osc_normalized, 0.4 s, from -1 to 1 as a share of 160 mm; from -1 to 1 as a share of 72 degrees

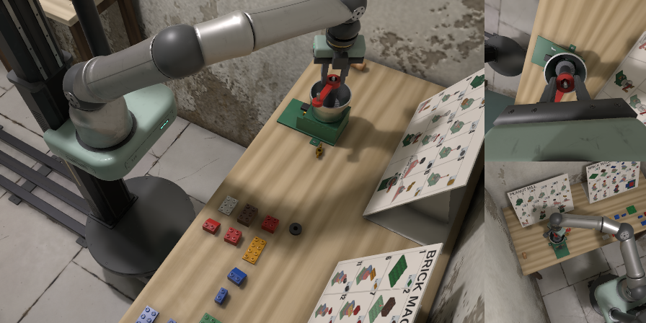R 543 323 965, -2 6 -100, 87 49 1, 34. Camera 787 -477 1765, -32 48 -82, 86 51 -3

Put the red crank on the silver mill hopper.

[0.007, -0.011, 0.001, 0.064, 0.037, 0.001, 0.57]
